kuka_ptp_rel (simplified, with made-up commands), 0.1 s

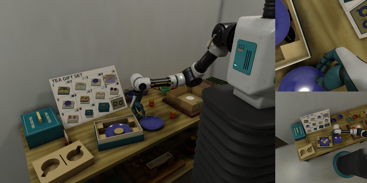R joints 0 37 94 38 -93 53, 334 -414 36, -39 48 -79, 50 -61 -62, 16, tips 15 31 124, 24 62 125, 6 62 125, -10 40 66, -22 39 60. Torso joints 437. Base. Camera 578 535 673, -20 -88 -43, -97 24 -3

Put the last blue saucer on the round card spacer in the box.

PTP_REL {A1 -0.45, A2 -0.38, A3 0.22, A4 -0.39, A5 0.26, A6 0.11}
GRIP(15.8)
